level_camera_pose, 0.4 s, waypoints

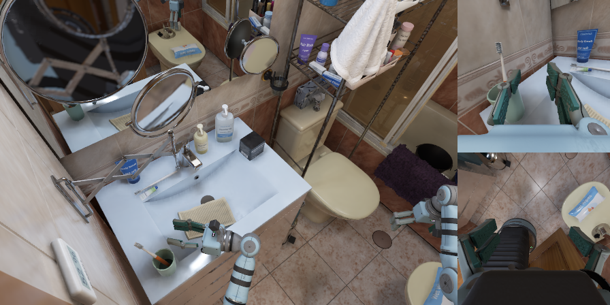R 676 948 409, 0 100 0, 99 0 -14, 120. L -138 855 343, -98 9 18, 19 18 96, 48. Camera 1835, 2 79 61, 100 -3 0
R669737352500600500599500486120 L466714336402509518519518596048

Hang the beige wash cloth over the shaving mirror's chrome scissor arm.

L469725353419545537553529579055
